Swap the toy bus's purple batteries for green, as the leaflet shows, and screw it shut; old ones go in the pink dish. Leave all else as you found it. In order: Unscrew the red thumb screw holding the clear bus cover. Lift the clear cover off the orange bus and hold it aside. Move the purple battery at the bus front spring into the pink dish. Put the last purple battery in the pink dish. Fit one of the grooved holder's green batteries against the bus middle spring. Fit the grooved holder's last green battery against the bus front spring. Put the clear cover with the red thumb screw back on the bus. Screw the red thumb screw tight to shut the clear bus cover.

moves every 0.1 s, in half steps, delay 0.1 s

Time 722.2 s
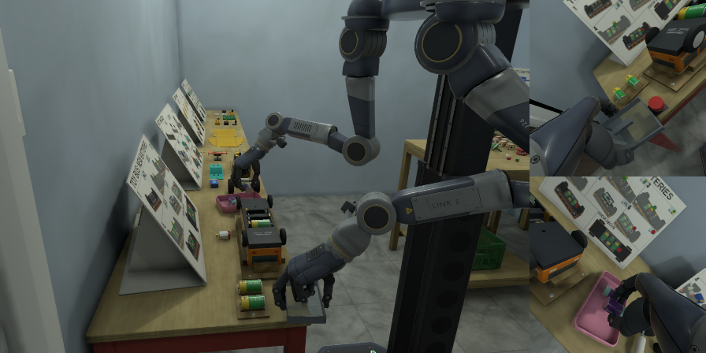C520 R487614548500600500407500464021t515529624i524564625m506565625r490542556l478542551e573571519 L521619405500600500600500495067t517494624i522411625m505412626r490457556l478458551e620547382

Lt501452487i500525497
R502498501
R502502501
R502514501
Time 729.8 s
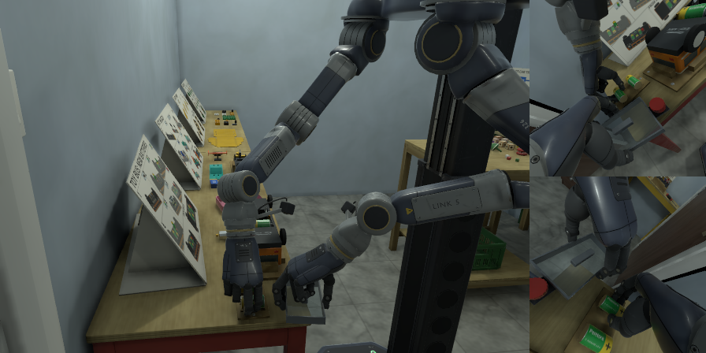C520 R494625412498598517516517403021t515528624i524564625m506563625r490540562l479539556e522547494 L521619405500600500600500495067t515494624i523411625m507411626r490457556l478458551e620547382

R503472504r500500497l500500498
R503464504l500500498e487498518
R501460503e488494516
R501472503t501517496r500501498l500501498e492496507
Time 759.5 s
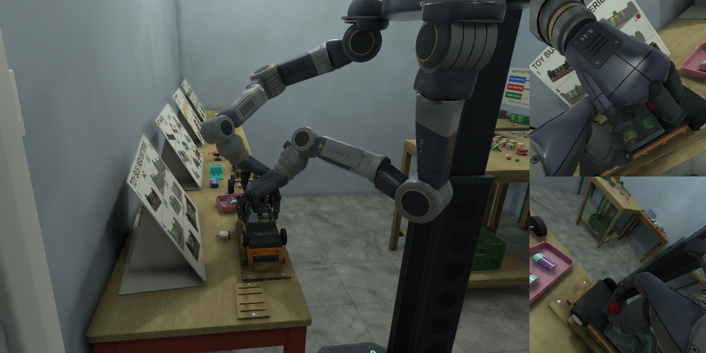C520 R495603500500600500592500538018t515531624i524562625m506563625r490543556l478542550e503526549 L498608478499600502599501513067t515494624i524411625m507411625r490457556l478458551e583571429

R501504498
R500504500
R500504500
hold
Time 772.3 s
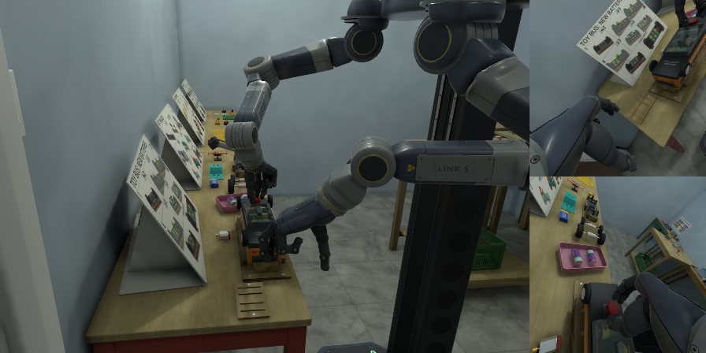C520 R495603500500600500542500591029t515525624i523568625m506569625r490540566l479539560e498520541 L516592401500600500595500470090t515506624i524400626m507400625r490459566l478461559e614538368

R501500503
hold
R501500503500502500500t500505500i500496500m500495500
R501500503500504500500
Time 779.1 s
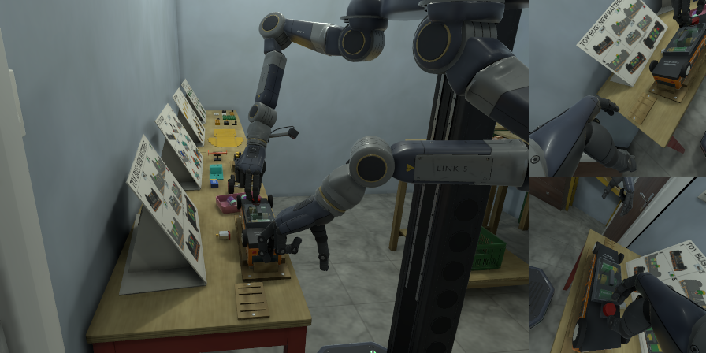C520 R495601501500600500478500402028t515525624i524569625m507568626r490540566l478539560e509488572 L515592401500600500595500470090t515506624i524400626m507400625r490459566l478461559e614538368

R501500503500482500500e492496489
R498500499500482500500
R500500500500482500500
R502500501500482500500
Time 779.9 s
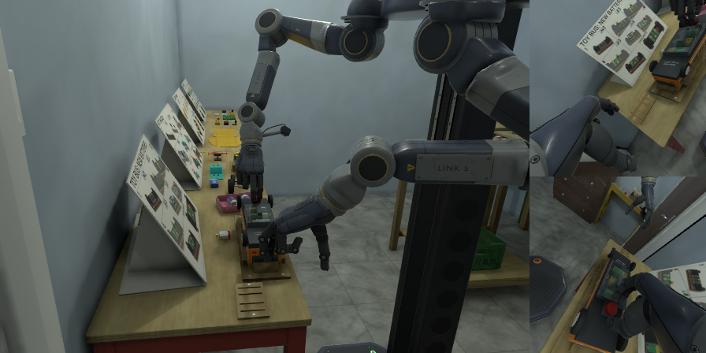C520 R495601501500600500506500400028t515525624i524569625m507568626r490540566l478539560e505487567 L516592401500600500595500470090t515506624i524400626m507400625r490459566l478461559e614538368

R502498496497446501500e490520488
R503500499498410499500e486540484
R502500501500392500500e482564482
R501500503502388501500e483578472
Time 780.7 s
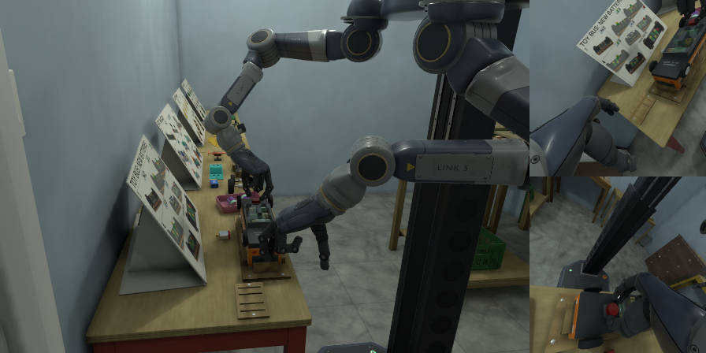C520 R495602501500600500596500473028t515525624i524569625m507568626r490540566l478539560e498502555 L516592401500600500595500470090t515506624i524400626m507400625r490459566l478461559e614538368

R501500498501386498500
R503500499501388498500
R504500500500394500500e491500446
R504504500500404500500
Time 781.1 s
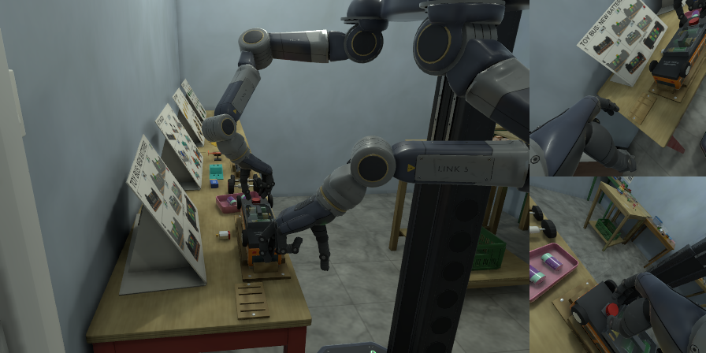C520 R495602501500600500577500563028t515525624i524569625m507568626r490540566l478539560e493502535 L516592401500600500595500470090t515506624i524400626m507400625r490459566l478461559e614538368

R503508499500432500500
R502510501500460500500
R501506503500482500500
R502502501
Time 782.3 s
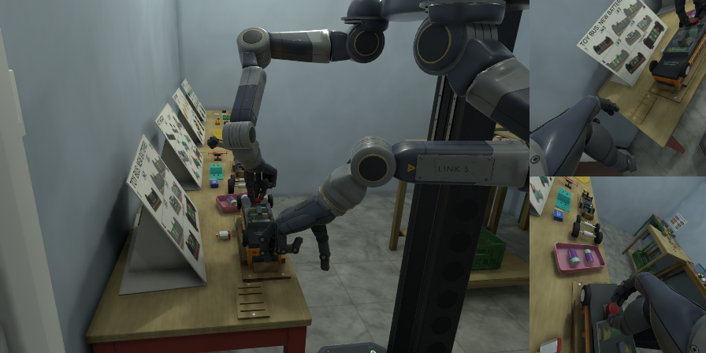C520 R495603500500600500559500581019t514529625i524562626m507563626r490540566l478539560e493503532 L516592401500600500595500470090t515506624i524400626m507400625r490459566l478461559e614538368

R501502503500604500500t501503499i500499499m499496498l500500499
R501502503500608500500t502508498i499498499m500494499r500501498l501501498
R501500503499608502500t502513496i499496498m500493498r500500497l501500497
R501500503499608502500t502512497l501501497
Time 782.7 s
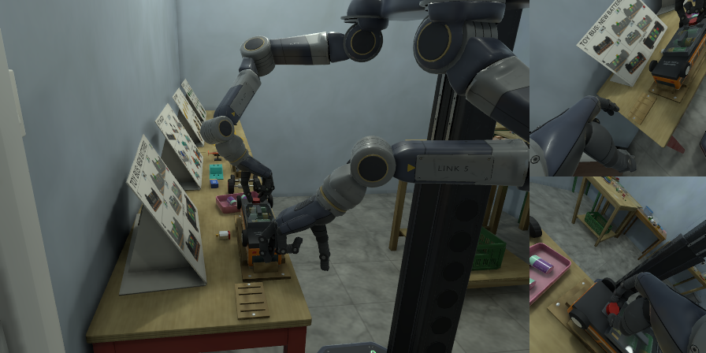C520 R495603500500600500597500524017t514529624i524562625m506562625r490540565l479539559e495508543 L516592401500600500595500470090t515506624i524400626m507400625r490459566l478461559e614538368

R503500504500608500500r500500497
R503500504498608499500r500500497l500500498
R504502502499608502500t502510498l500500498
R504502502499608502500t502506499i499498500m500496499r500500497l500500498
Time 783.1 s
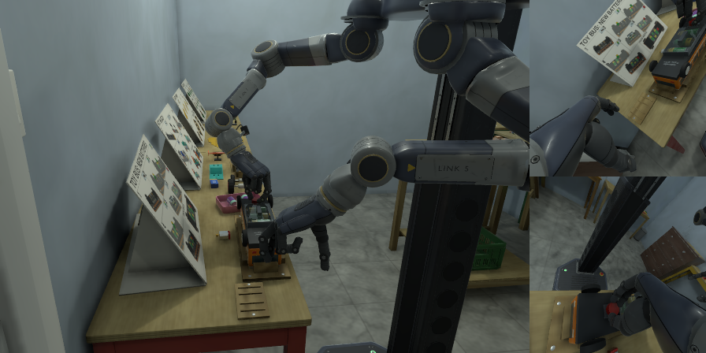C520 R495603500500600500578500437016t514530624i524561625m506561625r491540561l479540555e506510567 L516592401500600500595500470090t515506624i524400626m507400625r490459566l478461559e614538368

R503502504499608502500
R501502503500606500500t502507498r499501499l500501499
R501502503500598500500
R504502502499590502500
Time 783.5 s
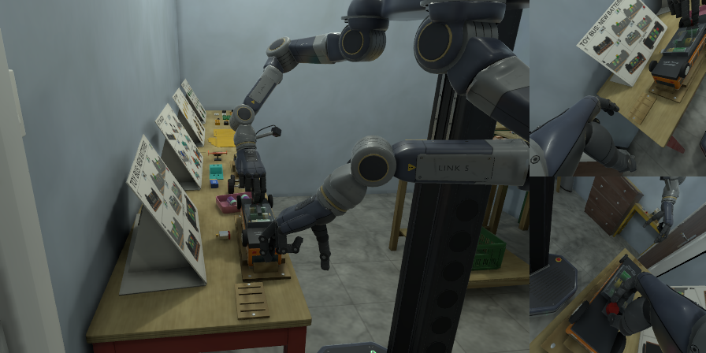C520 R495603501501600500519500402017t515530624i524562626m506562626r490541559l479540554e515507578 L516592401500600500595500470090t515506624i524400626m507400625r490459566l478461559e614538368

R504502502499570502500t502508498i500497499m500494498r500501500
R504502502500542500500
R504502502502522501500t501506499i499497499m500495498r500501499
R504502502502514501500
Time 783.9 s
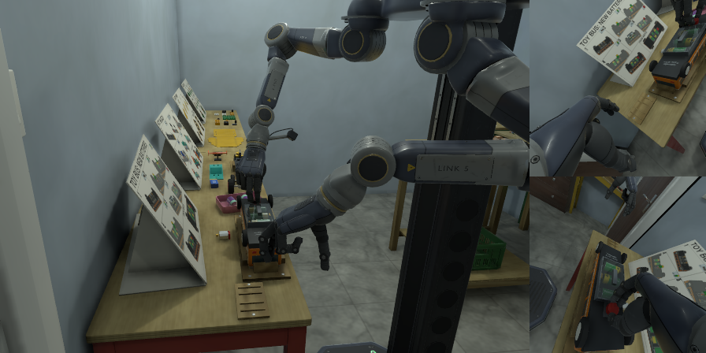C520 R495603500501600500475500403017t515530624i524561625m506561626r490541559l478541554e514497578 L516592401500600500595500470090t515506624i524400626m507400625r490459566l478461559e614538368

R504500502499514502500
R504500500499514502500t501507498i500498499r500500501
R504500500500514500500e495498493
R504500502502514501500
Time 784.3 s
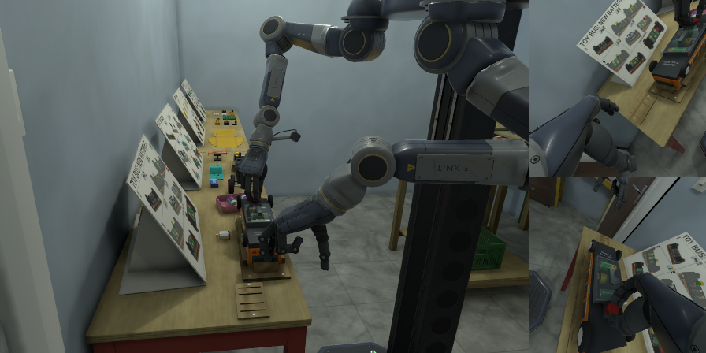C520 R495603500500600499463499407017t515530624i524562625m506561625r490542559l478541553e510492574 L516592401500600500595500470090t515506624i524400626m507400625r490459566l478461559e614538368

R504500502502516501500
R504500502500516500500e502508501
R504500500500516500500
R504500502500516500500e505512504
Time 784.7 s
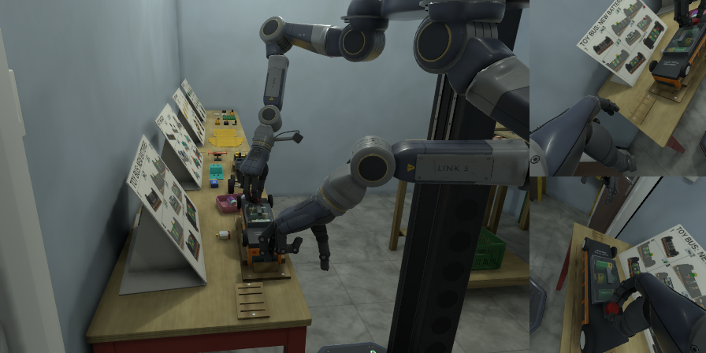C520 R495603501500600500452500412017t515530624i524562625m506561626r490542559l478541554e510492574 L516592401500600500595500470090t515506624i524400626m507400625r490459566l478461559e614538368

R504500502500514500500
R504500502500514500500
R503500499498540499500
R501500498497578501500t501506499l500500501e520566519
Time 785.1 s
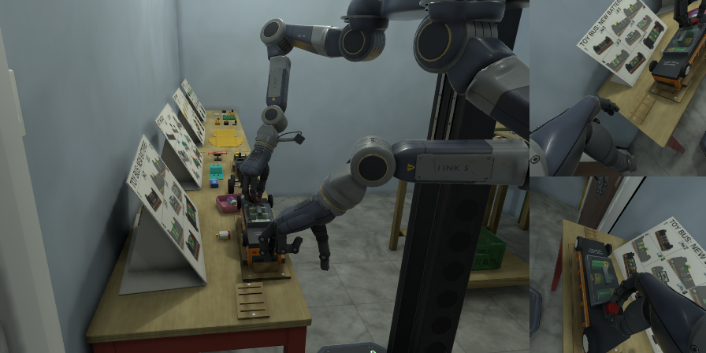C520 R495603501500600500437500422017t515530624i524562625m506561625r490542559l478541554e511495575 L516592401500600500595500470090t515506624i524400626m507400625r490459566l478461559e614538368

R503500499500600500500e535610524
R504500502501608498500
R502500501500608500500e524634474
R500500500502608501500
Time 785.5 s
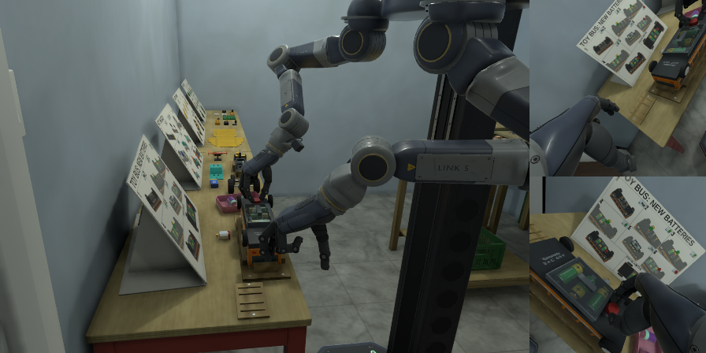C520 R495603501500600499402500479017t515530624i524562625m506561626r490542560l478541554e517514578 L516592401500600500595500470090t515506624i524400626m507400625r490459566l478461559e614538368

R500500500502610501500e520628432
R500500500500610500500e515610418
R500500500500610500500e516594412
R500500500502610501500
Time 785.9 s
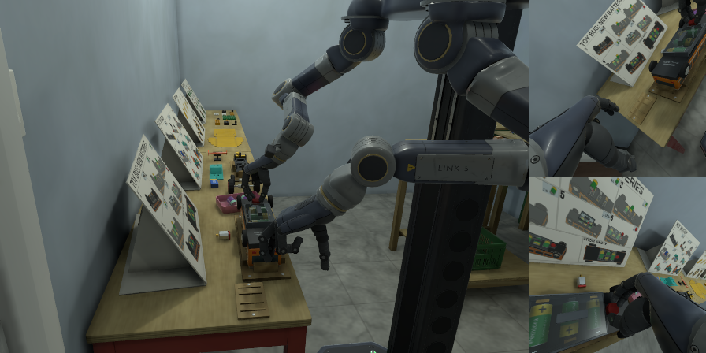C520 R495603501501600499424501565017t515530624i524561625m506561625r490542560l478541554e522545561 L516592401500600500595500470090t515506624i524400626m507400625r490459566l478461559e614538368

R502502501502598501500e484530428
R504502502502578501500e434466452
R499502502502566501500e428448465
R499500502500558500500e453462473
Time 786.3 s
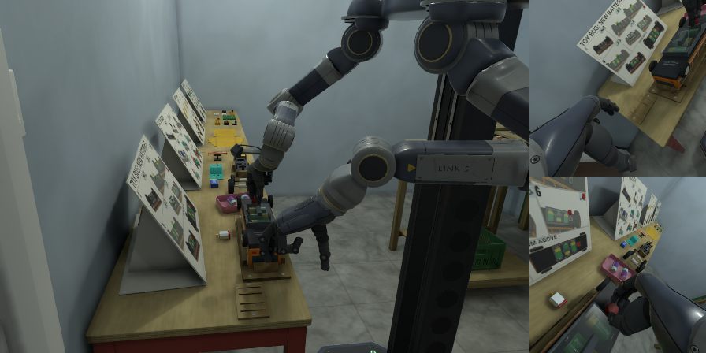C520 R496603501500600500470500595016t515530624i524562625m506561625r490542560l478541554e517546550 L516592401500600500595500470090t515506624i524400626m507400625r490459566l478461559e614538368

R499500502499536502500
hold
hold
hold
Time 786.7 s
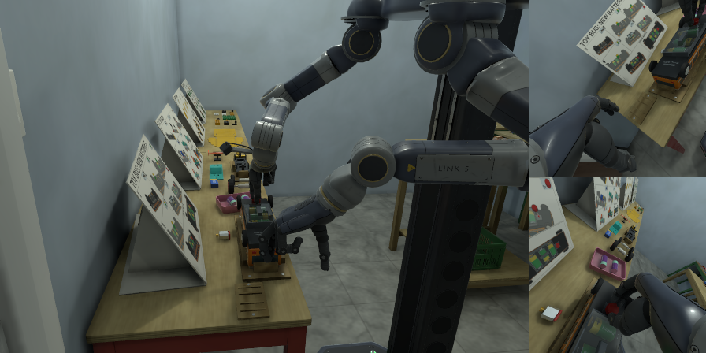C520 R496603501500600500491500600016t515530624i524561625m506561625r490542560l478541554e511542547 L516592401500600500595500470090t515506624i524400626m507400625r490459566l478461559e614538368

R499500502500496500500t501504499i500499500m500496498
R501500503500492500500t500501500i500499500m500499500e493490501
R501496503500476500500t500499500i500501500m500501500e489480508
R502492501500456500500t500498500i500503500m500503500
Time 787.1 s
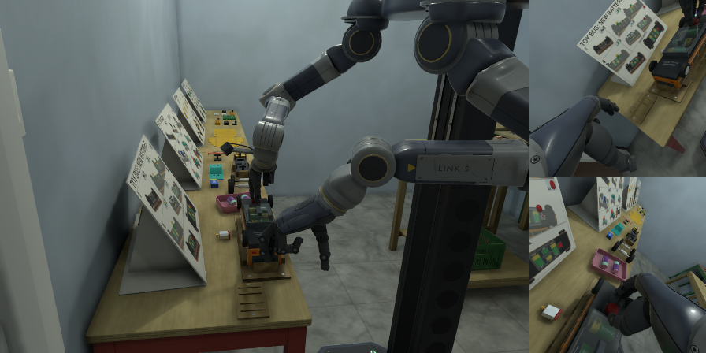C520 R496603501500600500486500599017t515529624i524561625m507561625r490542560l478541554e511541547 L516592401500600500595500470090t515506624i524400626m507400625r490459566l478461559e614538368

R500490500500428500500t500497500i500504500m500504500e479456525
R501492503500402500500t500496500i500505500m500507500r500500502l500500501e473434538
R503494504500392500500m500505500l500500502e474420543
R504498502500392500500i500503500e480410546
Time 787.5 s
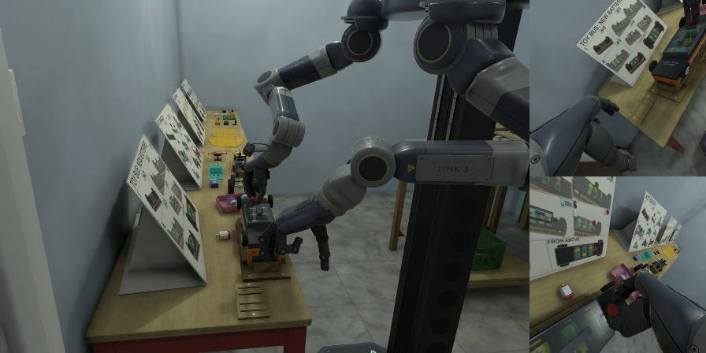C520 R495602501500600500425500566027t515525624i524566625m507568625r490542561l478541555e505527555 L516592401500600500595500470090t515506624i524400626m507400625r490459566l478461559e614538368

R502498501500392500500r500500502l500500502e485402544
R502498501498392499500e503406557
R502500501498392499500r500500502l500500502e536434585
R504500502498392499500r500500502e564460596
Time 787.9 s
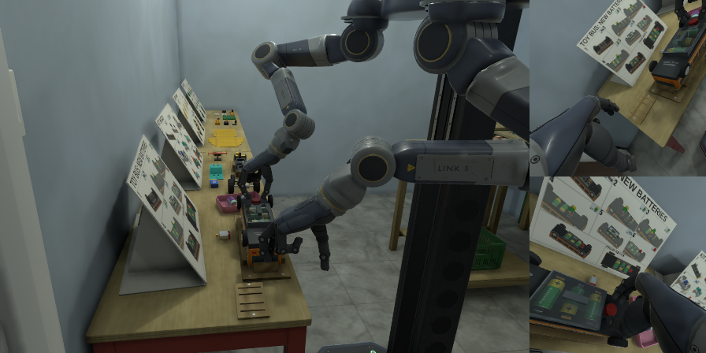C520 R495602501500600501401500490028t515525624i524568625m507568625r490542563l478541557e506508568 L516592401500600500595500470090t515506624i524400626m507400625r490459566l478461559e614538368

R504498502498390499500e564458583
R499496502497390501500l501499501
R497496501496392503500r500499501
R496498498497392501500
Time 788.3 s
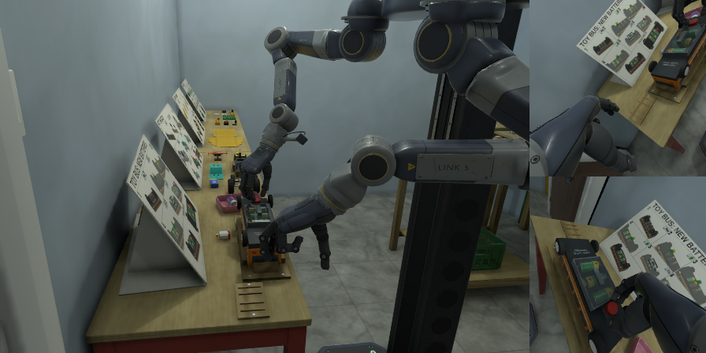C520 R496602501500600500440500420029t515525624i524568625m507568625r490541565l478540559e513495577 L516592401500600500595500470090t515506624i524400626m507400625r490459566l478461559e614538368

R496498498498392499500r500499501
R496498498498392499500l500499501e469480463
R498498499498392499500e468506460
R499498497500390500500e472532466
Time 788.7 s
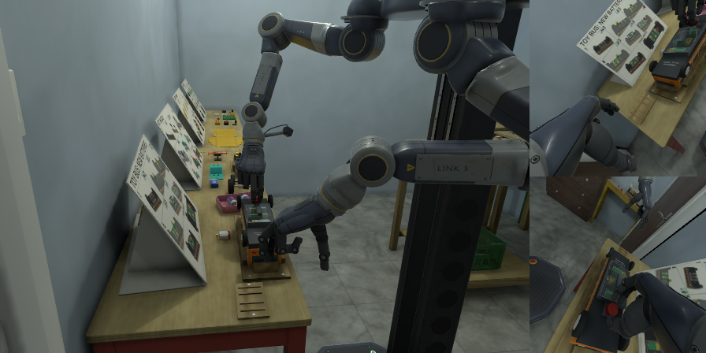C520 R496602501500600500509500400029t515525624i524568625m507568625r490540566l479539560e509489572 L516592401500600500595500470090t515506624i524400626m507400625r490459566l478461559e614538368

R499498497500390500500e478558472 Le499498502
R497500501500392500500e475562461
R498500499501394498500
R498498495501392498500e457524414
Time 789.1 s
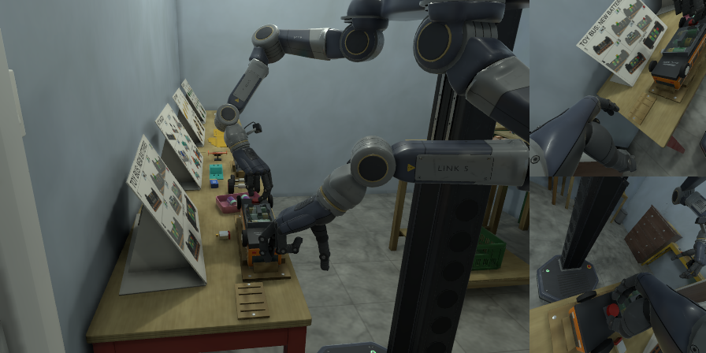C520 R496602502500600500579500439029t515525624i524568625m507568625r490540566l478539560e503499565 L516592401500600500595500470090t515506624i524400626m507400625r490459566l478461559e614538368

R497498492500392500500
R501500494500392500500e468512411
R502502496500396500500e480518428
R500504496500406500500
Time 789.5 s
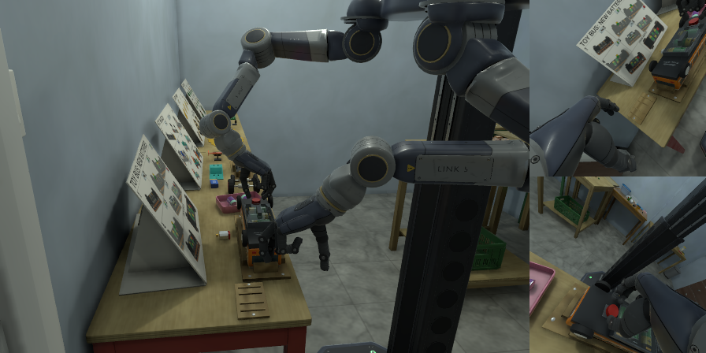C520 R495602501500600500597500526029t515525624i524568625m507568625r490540566l478539560e495503544 L516592401500600500595500470090t515506624i524400626m507400625r490459566l478461559e614538368

R502508496500436500500
R504510497500464500500
R501508498
hold
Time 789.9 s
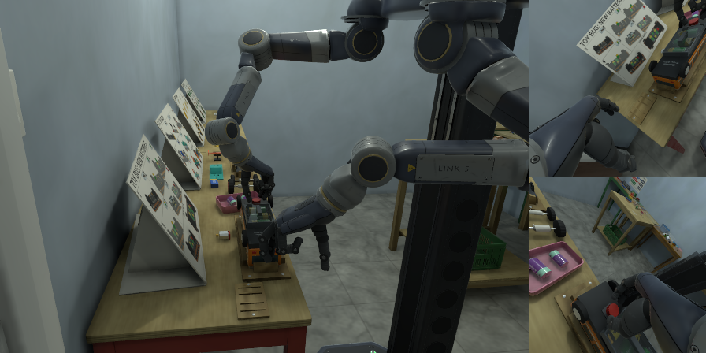C520 R495603501501600500583499556029t515525624i524568625m507568625r490540566l478539560e493503536 L516592401500600500595500470090t515506624i524400626m507400625r490459566l478461559e614538368

R502500501499500502500
hold
R502498501500500500500
hold
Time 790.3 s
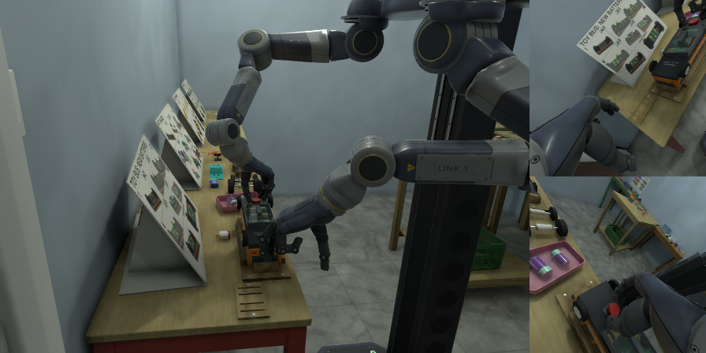C520 R495603501500600500583500556029t515525624i524568625m507568625r490540566l478539560e493503536 L516592401500600500595500470090t515506624i524400626m507400625r490459566l478461559e614538368

hold
R503500499500504500500t500504500i500497501m500496500
R503500499500506500500t500505500m500495500
R502500501500506500500t500505500i500496500m500495500
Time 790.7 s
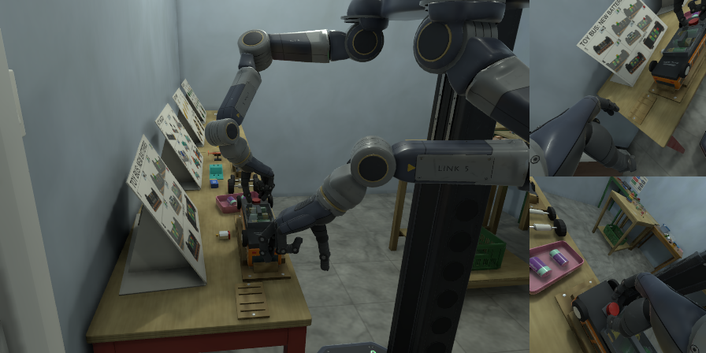C520 R495604500501600500584499554023t515528624i524566626m507565625r490540566l478539560e493504536 L516592401500600500595500470090t515506624i524400626m507400625r490459566l478461559e614538368

R502500501499514502500t500505500i500493500m500495500
R504500502499550502500t500499500m500495500
R503500504500588500500i500494500m500499500
R501500503498604499500t501506499i499498499m500498499l501500499
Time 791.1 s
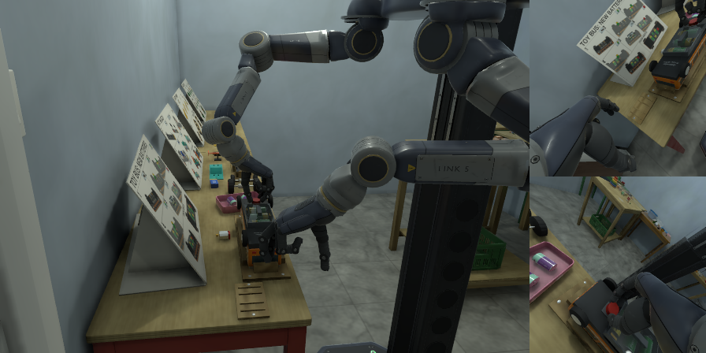C520 R496604500500600501598500521019t514527625i525561626m507562626r490540566l478539560e495505544 L516592401500600500595500470090t515506624i524400626m507400625r490459566l478461559e614538368

R501500503498608499500t502512497i499498498m499497498r500500498l501501498
R502500501500608500500t502513497m499495498r500500497l501500497
R502500501500608500500t501510498i499497499l501500497
R501500498499608502500t503510497r500500497l501500497
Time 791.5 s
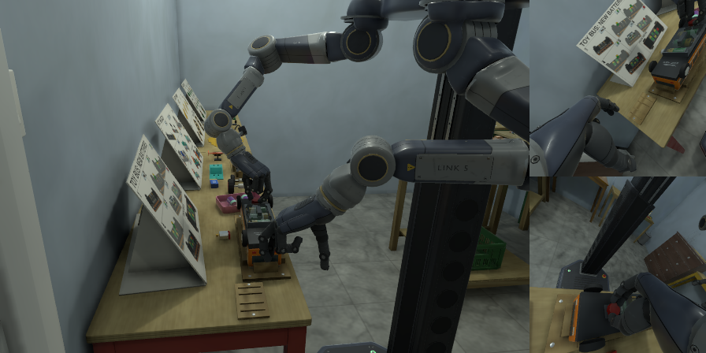C520 R495603501501600500582500443016t515530624i524561625m506563625r490540563l479539557e503506564 L516592401500600500595500470090t515506624i524400626m507400625r490459566l478461559e614538368

R502502501499606502500t501507498i499498500m500496499r500500497
R502502501499606502500l500500498
R502502501500606500500r500501498l500501499
R502502501500600500500
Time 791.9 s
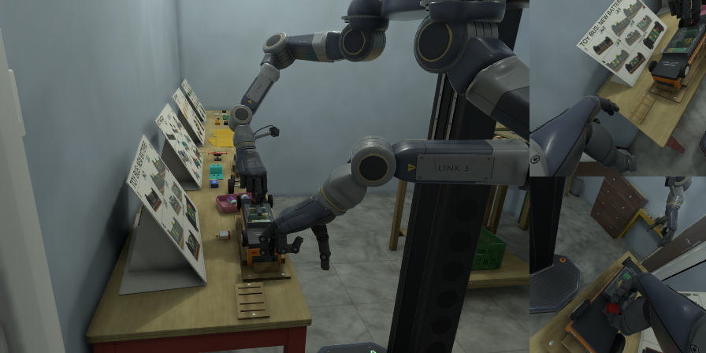C520 R495603500500600500525500403017t515530624i524561625m506563625r490540560l479539555e512504576 L516592401500600500595500470090t515506624i524400626m507400625r490459566l478461559e614538368

R503500499502594501500l500501499
R501498498499572502500
R500500500499544502500e485480481
R499502502502526501500
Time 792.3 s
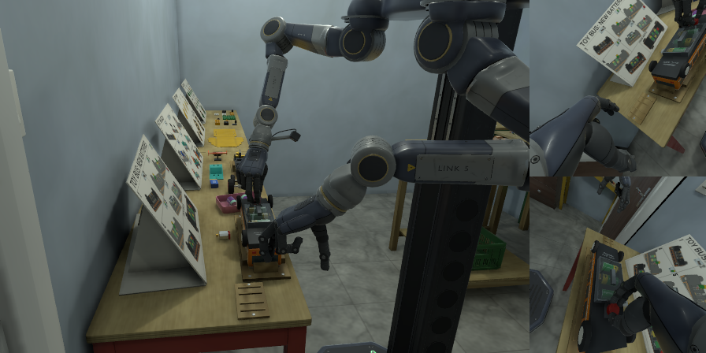C520 R495603500500600499462499407016t514531624i523560625m506562626r491541559l479540554e510492574 L516592401500600500595500470090t515506624i524400626m507400625r490459566l478461559e614538368

R503502504502520501500
R503502504499518502500e504508506
R501502503500520500500e505514504
R501502503502520501500t502504499i500498499m500494497
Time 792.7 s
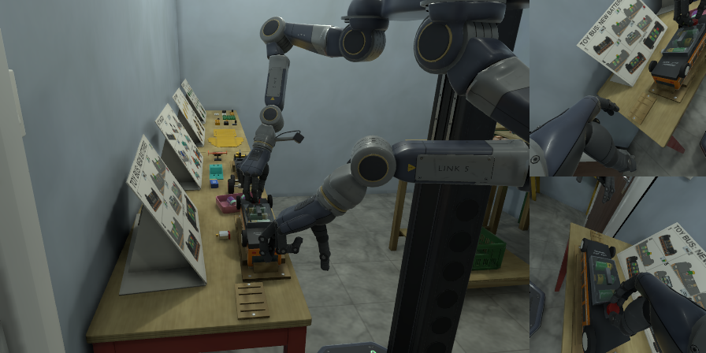C520 R495603500500600499448500415014t514533623i523560625m506563626r491541559l479540554e510493574 L516592401500600500595500470090t515506624i524400626m507400625r490459566l478461559e614538368

R501502503502520501500
R501504503500520500500t502504499m500496498e503516504
R502504501500520500500
R502502501500530500500e510530512
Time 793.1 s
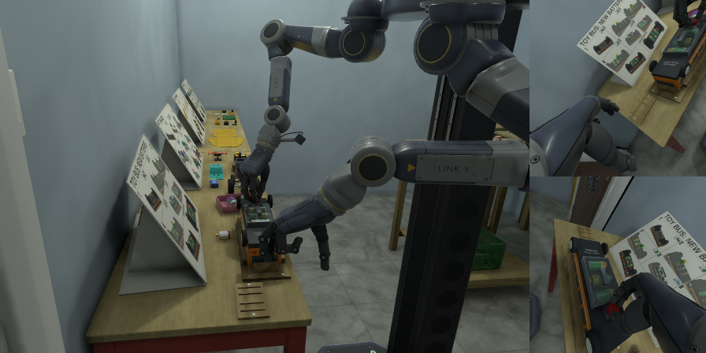C520 R495603500500600500437500423013t514533623i524559625m507562625r491541559l479540554e510494574 L516592401500600500595500470090t515506624i524400626m507400625r490459566l478461559e614538368

R501502498499562502500
R501504498499592502500
R500504500500606500500
R503504499501608498500e515630465
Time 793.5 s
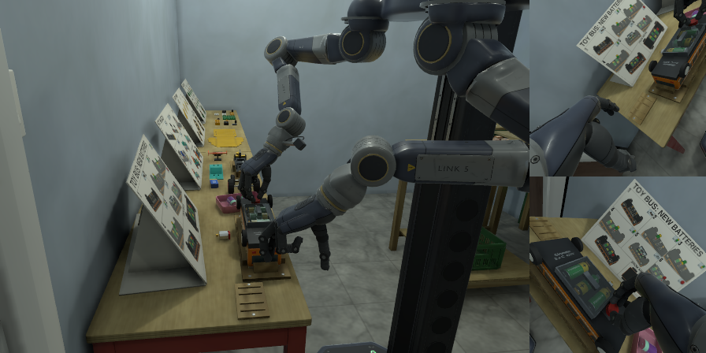C520 R495603501500600499403499475010t513535623i524558624m507561624r491541559l479540554e515514577 L516592401500600500595500470090t515506624i524400626m507400625r490459566l478461559e614538368

R501504498501608498500
R504506497502596501500t502503500i499499500m500497499e516614439
R505506498502556501500t503504499m500497499r499501499
Rt503504499i500499500m499496499r499501498l500501499
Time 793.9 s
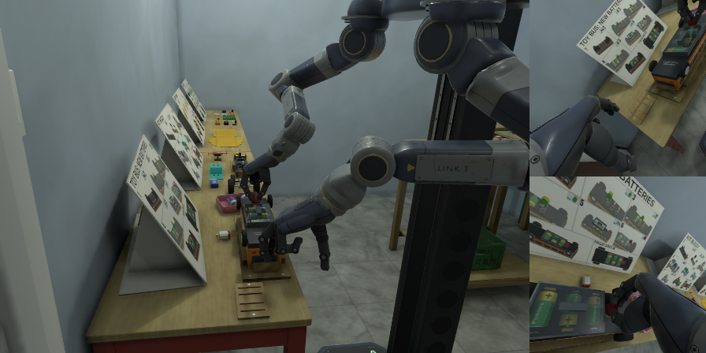C520 R495603501500600500408500538008t513537622i523558624m507562625r490541559l479540554e518535567 L516592401500600500595500470090t515506624i524400626m507400625r490459566l478461559e614538368

Rt503504499l500501498
Rr500501498
hold
R503504499500496500500t502499500i499502500m500500499r500500502l501500501
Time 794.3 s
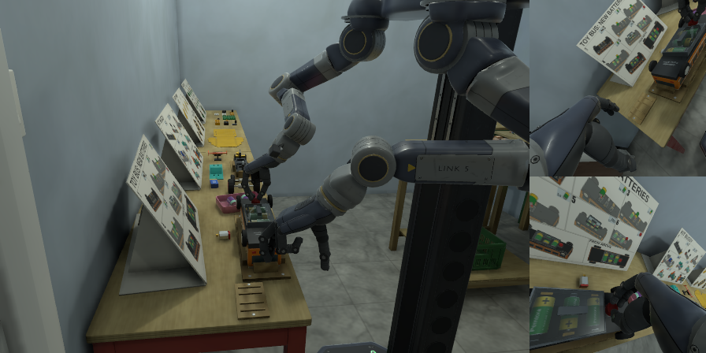C520 R495603501500600500408499539007t513537622i524558624m506561625r490542557l478541552e518535566 L516592401500600500595500470090t515506624i524400626m507400625r490459566l478461559e614538368

R503504499500492500500t502492502i500508501m501505500r500497504l501498503
R501502498500492500500t501488502i500510501m501508500r500499505l501498506
R501502498500484500500t501486503i500510502r500499503l500499504
R501500498500460500500t500489501i500506500r500500502l500500502
